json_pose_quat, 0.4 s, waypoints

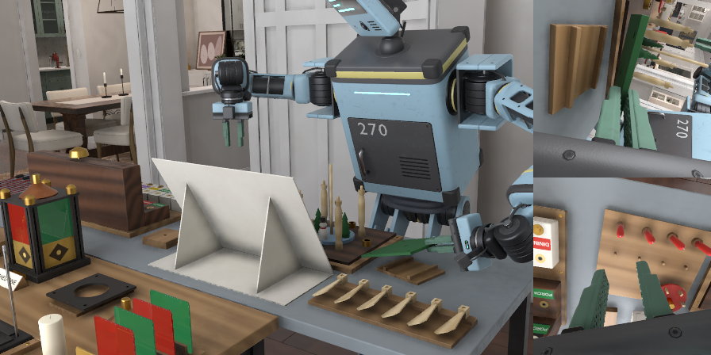R 330 -400 232, 0 0 -100, -39 92 0, 30. L 466 291 82, -23 -92 -31, -7 -30 95, 6. Base. Camera 1658 788 551, -76 -61 -24, -62 78 -4
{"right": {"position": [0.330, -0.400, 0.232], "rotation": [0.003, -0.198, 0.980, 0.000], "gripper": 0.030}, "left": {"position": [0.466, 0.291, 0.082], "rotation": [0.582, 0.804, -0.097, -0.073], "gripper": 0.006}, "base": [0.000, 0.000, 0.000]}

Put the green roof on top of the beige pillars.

{"left": {"position": [0.444, 0.219, 0.219], "rotation": [0.639, 0.766, -0.052, -0.045], "gripper": 0.000}}
